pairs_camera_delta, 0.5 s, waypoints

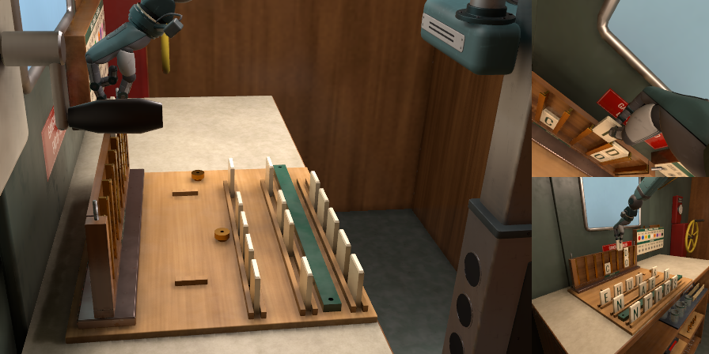R -262 -126 1102, -6 91 41, -99 -1 -12, 0, tips 15 37 124, 16 55 125, 6 44 64. Base. Camera 597, 3 -90 -43

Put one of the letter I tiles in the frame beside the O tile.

position x=+0 y=+25 z=+12 rotation rx=+0.1 ry=+0.1 rz=+0.1 thumb thumb_x=+0 thumb_y=+0 thumb_z=-1 index index_x=+0 index_y=+0 index_z=+0 middle middle_x=+0 middle_y=+0 middle_z=+0 | base forward=+0 left=+0 turn_left=+0.0
